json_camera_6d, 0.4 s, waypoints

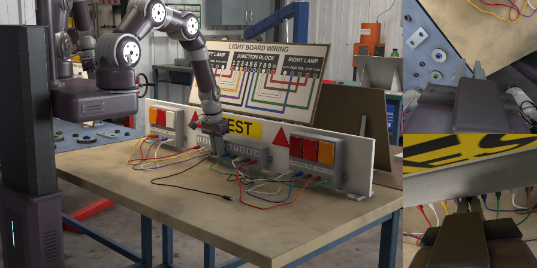R 63 64 1912, 15 93 35, 68 16 -72, 11. L -427 -186 2106, 14 97 20, -3 21 -98, 21. Base. Camera 530, 0 -98 -21
{"right": {"position": [0.063, 0.064, 1.912], "rotation": [0.718, -0.344, 0.605, 0.679, 0.158, -0.717], "gripper": 0.011}, "left": {"position": [-0.427, -0.186, 2.106], "rotation": [0.990, -0.131, -0.054, -0.026, 0.206, -0.978], "gripper": 0.021}, "base": [0.000, 0.000, 0.000]}

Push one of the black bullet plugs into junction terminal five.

{"right": {"position": [0.070, 0.065, 1.919], "rotation": [0.706, -0.372, 0.603, 0.687, 0.151, -0.711], "gripper": 0.000}, "left": {"position": [-0.426, -0.186, 2.106], "rotation": [0.990, -0.132, -0.042, -0.013, 0.211, -0.977], "gripper": 0.021}, "base": [0.000, 0.000, 0.000]}
